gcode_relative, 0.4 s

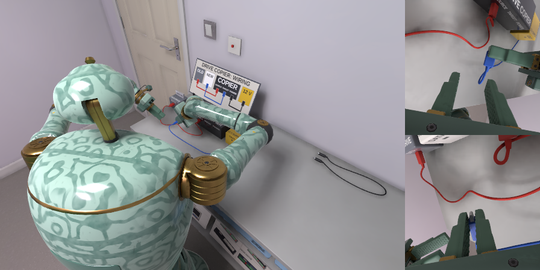R 571 -1 94, 40 55 -74, -38 -63 -67, 10. L 563 87 118, -10 -71 -69, -39 -61 69, 36. Base. Camera -221 -322 779, 71 18 -68, 20 -98 -5

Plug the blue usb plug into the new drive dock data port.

T1 G91 G1 X9.0 Y15.9 Z-1.2 A2.4 B0.2 C-1.3 S0.0
T2 G91 G1 X4.5 Y-15.6 Z-1.0 A-1.5 B-0.5 C-0.7 S35.8
